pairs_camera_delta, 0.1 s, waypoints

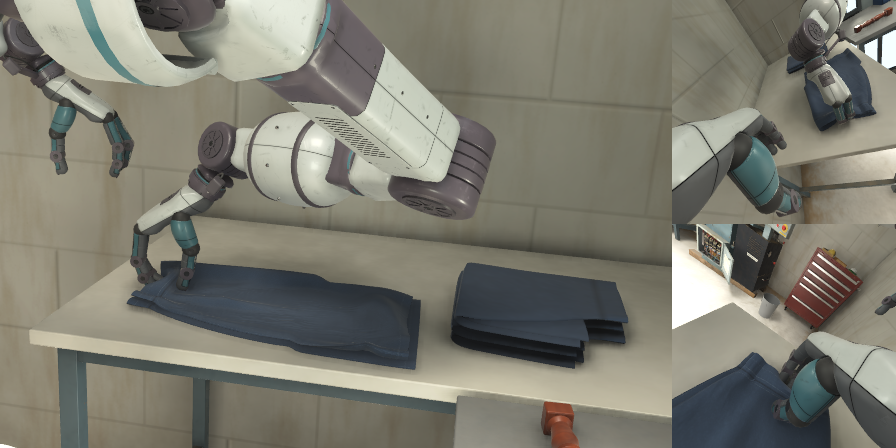R -291 96 1371, 1 97 26, -99 -2 11, 28, tips 22 32 153, 30 84 154, 6 78 154. L -463 -109 1491, -7 96 27, -98 -2 -17, 75, tips 21 -10 153, 30 -105 155, 6 -105 154. Base. Camera 500, 6 -96 -27

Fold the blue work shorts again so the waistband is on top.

R: position x=+8 y=+4 z=+0 rotation rx=-0.1 ry=+0.2 rz=-1.0 grip=-23 thumb thumb_x=+0 thumb_y=+7 thumb_z=+0 index index_x=+0 index_y=-8 index_z=+0 middle middle_x=+0 middle_y=-8 middle_z=+0 | L: position x=+1 y=+0 z=+0 rotation rx=-0.2 ry=-0.8 rz=-0.1 grip=-1 thumb thumb_x=+0 thumb_y=+0 thumb_z=+0 index index_x=+0 index_y=-1 index_z=+0 middle middle_x=+0 middle_y=+0 middle_z=+0 | base forward=+0 left=+0 turn_left=+0.0
